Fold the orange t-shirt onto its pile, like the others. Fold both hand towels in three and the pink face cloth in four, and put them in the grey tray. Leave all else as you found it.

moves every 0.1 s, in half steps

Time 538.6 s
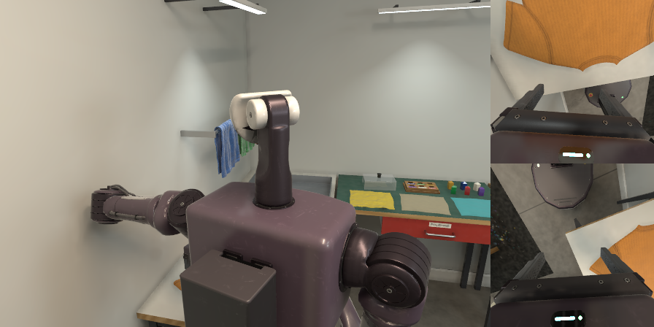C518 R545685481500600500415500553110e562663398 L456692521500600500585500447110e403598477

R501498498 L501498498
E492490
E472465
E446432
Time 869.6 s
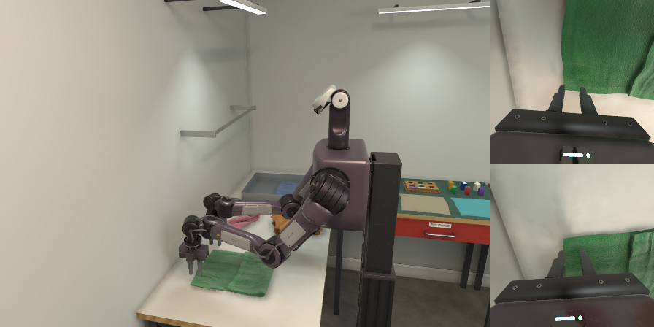C518 R459714617500600500597500475028e545666613 L443714560499600500597501475028e521665521

hold
hold
hold
hold
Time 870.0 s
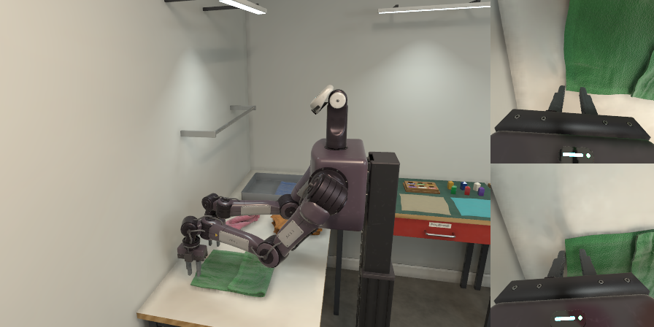C518 R457714617500600500597500475028e544666613 L442714561500600500597500475028e521665522

hold
R502508500 L502508500
R501518498 L502518501
R503530497 L504530501
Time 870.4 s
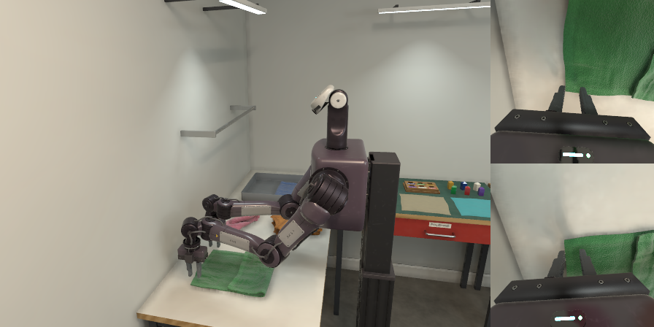C518 R457716617500600500597500475028e545666612 L442716561500600500597500475028e521665522

R503536497 L504534501
R503530497 L504530501
R504520499 L502522501
R504510499
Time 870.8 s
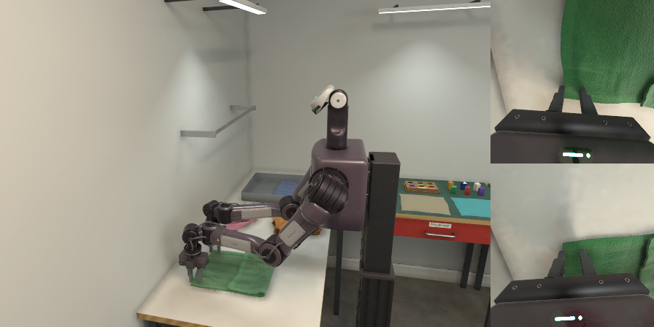C518 R458723616500600500597500475028e545666610 L442723561500600500597500475028e522665524

L502500500
R502498500
hold
hold
R502500500 L502500500
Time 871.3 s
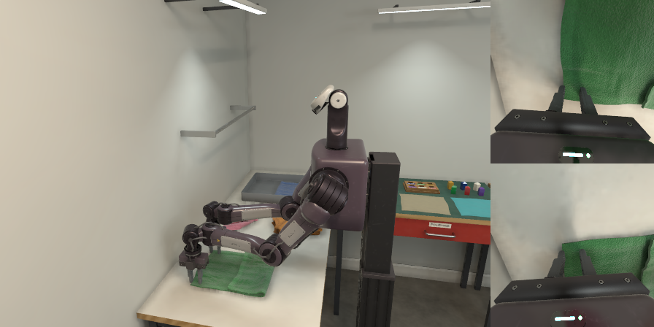C518 R458724616500600500597500475028e545666609 L442724561500600500597500475028e523665524

R502504500 L502502500
R502504501
R502504501 L502500500
R502506500 L502502500
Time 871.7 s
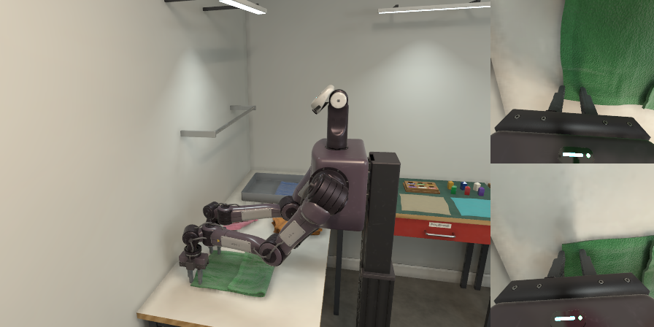C518 R458725616500600500597500475028e545666609 L442724561500600500597500475028e523665524

R502508500
L502502500
R504506499500500500495 L502502500500500500495
L504504499
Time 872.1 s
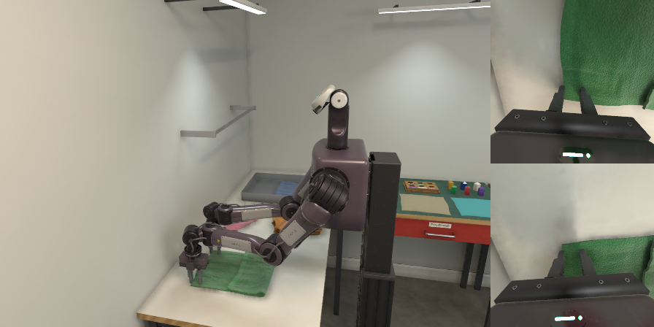C518 R458725616500600500597500475028e545666609 L442724561500600500597500475028e522665525

R506506499500500500490 L505504497500500500490
R508506498 L507502496
R508506500500500500493 L508504498500500500490
R510506499 L506504499500500500495
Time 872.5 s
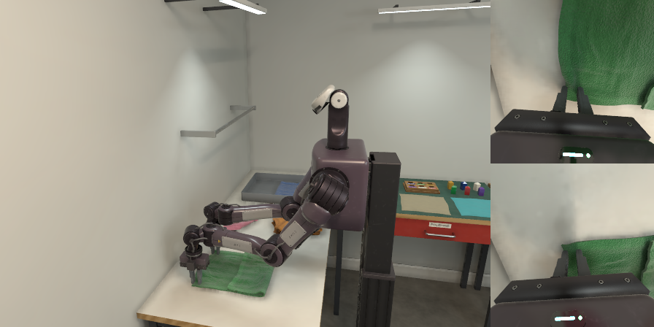C518 R458725616500600500597500475015e546667609 L443724561500600500597501474014e523666524

R510506499500502500495 L508504498500500498491
R510506499 L507504496
R508506500500500498496 L507504496500500500497
R510506499 L509506496
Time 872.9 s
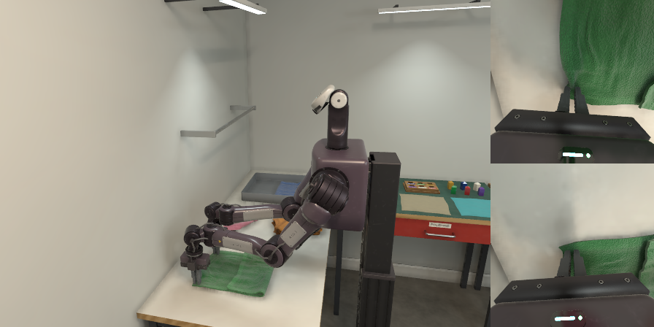C518 R459725616500600500597500474005e547667609 L444724561500600500597500474008e524666524

R508506500 L509506496
R510506498500500500495
L510504498
R508506500
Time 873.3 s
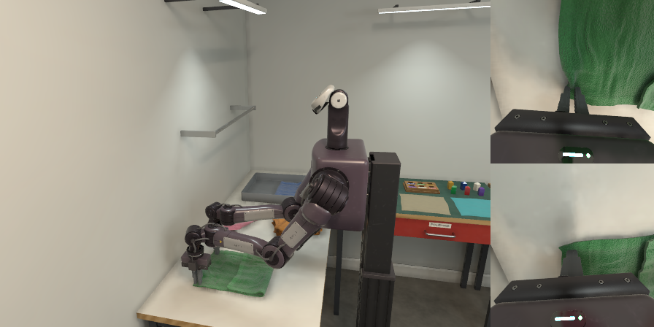C518 R460725616499600500597501474000e548668609 L444724561500600500597501474008e524667523

L505506497
hold
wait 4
R506500499499500496510 L503500497498500499496
R504494501499500494520 L503494497497500497512
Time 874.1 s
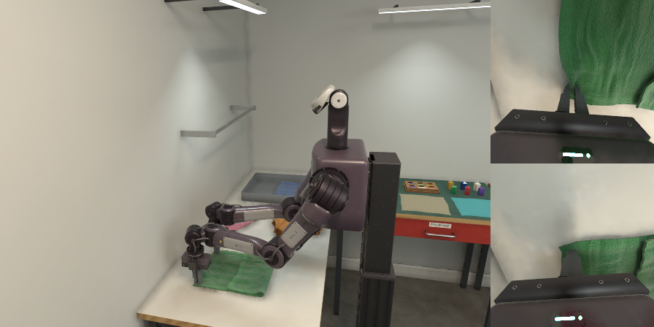C518 R460724616501600500597499474000e548668609 L445724561500600500597500474008e524667523

R502488501499500494500 L501490498499500494500
R498484500500500494533 L500486498499500494527
R496484501500500494500 L496486499499500494500
R494486501499500494520 L496486501499500494534
